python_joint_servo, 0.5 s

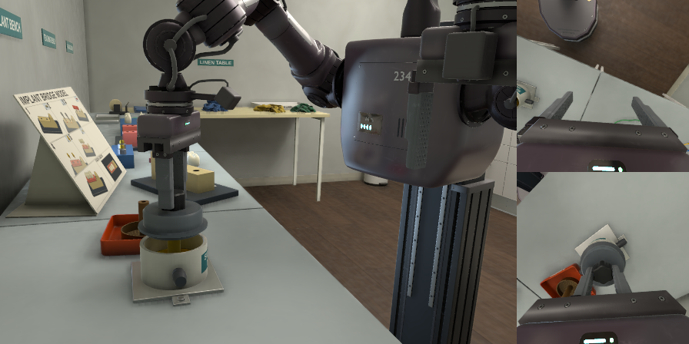R joints 127 -3 -132 67 -64 50 -153, 573 -18 129, 0 0 -100, 75 66 0, 34. L joints -14 142 22 100 -78 49 123, 450 352 230, 0 0 -100, 0 100 0, 110. Torso joints 626. Base. Camera 829 548 310, -57 -79 -23, -81 58 2
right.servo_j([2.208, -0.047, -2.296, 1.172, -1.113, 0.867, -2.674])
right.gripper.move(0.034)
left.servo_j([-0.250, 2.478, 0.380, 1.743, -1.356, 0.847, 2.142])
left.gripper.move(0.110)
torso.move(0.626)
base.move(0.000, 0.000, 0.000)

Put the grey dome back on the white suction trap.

right.servo_j([2.195, -0.040, -2.290, 1.186, -1.104, 0.844, -2.661])
right.gripper.move(0.024)
